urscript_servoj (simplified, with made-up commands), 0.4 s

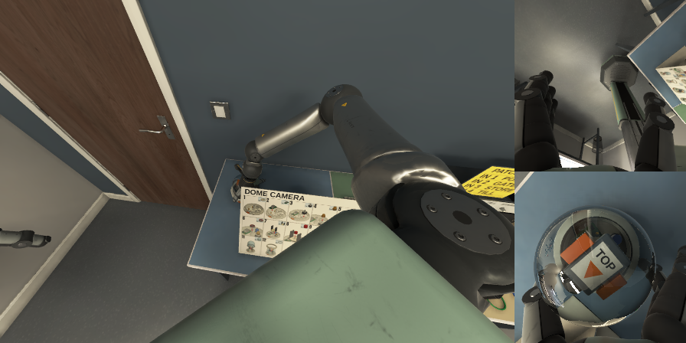R joints 87 39 -126 99 -43 -19 -139, 535 -229 38, 24 3 -97, 24 -97 3, 118, tips 0 -73 145, 23 102 129, 0 63 146, -23 103 129. L joints 162 53 -133 128 -84 42 -119, 381 300 467, 0 0 -100, 0 -100 0, 126, tips 0 76 145, 23 -74 147, 0 -74 147, -23 -74 147. Torso joints 858. Base. Camera 120 -39 756, 53 -32 -78, -52 -86 0
right: servoj([1.5147, 0.6862, -2.2042, 1.7280, -0.7492, -0.3337, -2.4174])
right: rq_move(17)
right: set_thumb([0.000, -0.073, 0.145])
right: set_index([0.023, 0.102, 0.129])
right: set_middle([0.000, 0.063, 0.146])
right: set_ring([-0.023, 0.103, 0.129])
left: servoj([2.8334, 0.9238, -2.3241, 2.2366, -1.4610, 0.7277, -2.0688])
left: rq_move(0)
left: set_thumb([0.000, 0.076, 0.145])
left: set_index([0.023, -0.074, 0.147])
left: set_middle([0.000, -0.074, 0.147])
left: set_ring([-0.023, -0.074, 0.147])
set_torso([0.858])
set_base([0.000, 0.000, 0.0000])

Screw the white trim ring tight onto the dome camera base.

right: servoj([1.5145, 0.6852, -2.2040, 1.7270, -0.7488, -0.3325, -2.4175])
right: rq_move(58)
right: set_thumb([0.000, -0.046, 0.149])
right: set_index([0.023, 0.093, 0.137])
right: set_middle([0.000, 0.024, 0.147])
right: set_ring([-0.023, 0.094, 0.137])
left: servoj([2.8319, 0.9225, -2.3243, 2.2351, -1.4603, 0.7274, -2.0691])
set_base([0.000, 0.000, -0.0002])
